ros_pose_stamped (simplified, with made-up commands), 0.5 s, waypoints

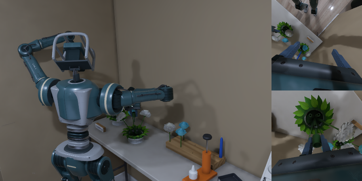R 433 -161 211, 34 8 -94, -23 97 0, 27. L 340 241 575, 0 0 -100, 0 100 0, 110. Base. Camera -1234 -926 1037, 86 38 -33, 39 -92 -5
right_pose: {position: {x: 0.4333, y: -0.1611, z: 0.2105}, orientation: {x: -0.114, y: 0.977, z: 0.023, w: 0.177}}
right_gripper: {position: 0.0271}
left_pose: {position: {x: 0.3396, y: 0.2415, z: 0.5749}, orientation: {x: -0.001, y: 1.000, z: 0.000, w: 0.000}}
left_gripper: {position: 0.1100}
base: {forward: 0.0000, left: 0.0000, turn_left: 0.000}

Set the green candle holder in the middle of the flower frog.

right_pose: {position: {x: 0.4265, y: -0.1619, z: 0.1947}, orientation: {x: -0.114, y: 0.973, z: 0.022, w: 0.199}}
right_gripper: {position: 0.0004}
left_pose: {position: {x: 0.3395, y: 0.2414, z: 0.5750}, orientation: {x: -0.001, y: 1.000, z: 0.000, w: 0.000}}
base: {forward: 0.0001, left: -0.0001, turn_left: 0.000}
